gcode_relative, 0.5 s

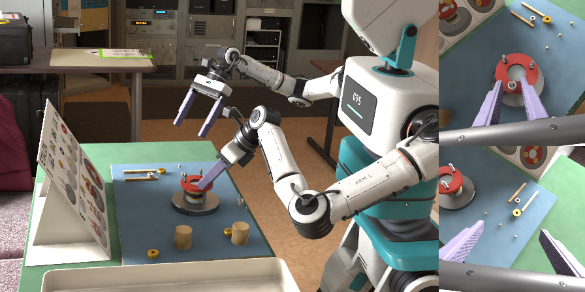R 510 -384 150, 47 33 -82, 57 -82 0, 108. L 489 -111 100, 48 -33 -81, -55 -83 1, 34. Base. Camera 690 1236 766, -16 -91 -38, -99 14 7

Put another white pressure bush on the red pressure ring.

T1 G91 G1 X-44.0 Y50.3 Z-3.3 A-0.5 B0.4 C11.0 S81.4
T2 G91 G1 X13.1 Y60.7 Z19.1 A-0.1 B-0.5 C11.3 S38.6
